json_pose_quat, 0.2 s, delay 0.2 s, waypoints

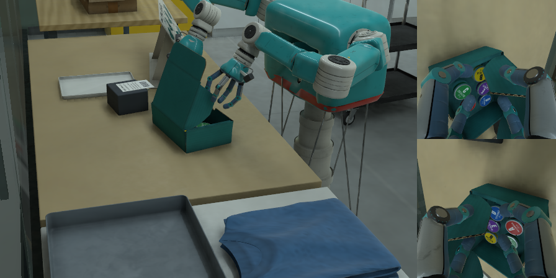R 510 -103 958, 53 12 -84, -69 63 -35, 48, tips 0 -30 124, 31 0 123, 0 31 123, -31 0 123. L 499 143 960, 55 -6 -83, 69 60 41, 48, tips 0 31 123, 31 0 123, 0 -31 123, -31 0 123. Base. Camera 1276 1531 1629, -42 -79 -45, -89 46 2
{"right": {"position": [0.510, -0.103, 0.958], "rotation": [0.276, -0.426, 0.859, -0.070], "gripper": 0.048, "thumb": [0.000, -0.030, 0.124], "index": [0.031, 0.000, 0.123], "middle": [0.000, 0.031, 0.123], "ring": [-0.031, 0.000, 0.123]}, "left": {"position": [0.499, 0.143, 0.960], "rotation": [0.269, 0.434, 0.854, 0.101], "gripper": 0.048, "thumb": [0.000, 0.031, 0.123], "index": [0.031, 0.000, 0.123], "middle": [0.000, -0.031, 0.123], "ring": [-0.031, 0.000, 0.123]}, "base": [0.000, 0.000, 0.000]}

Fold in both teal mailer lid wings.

{"right": {"position": [0.530, -0.098, 0.962], "rotation": [0.275, -0.427, 0.859, -0.071], "thumb": [0.000, -0.031, 0.124], "ring": [-0.031, 0.000, 0.124]}, "left": {"position": [0.521, 0.139, 0.963], "rotation": [0.266, 0.435, 0.855, 0.100], "middle": [0.000, -0.031, 0.124], "ring": [-0.031, 0.000, 0.124]}}
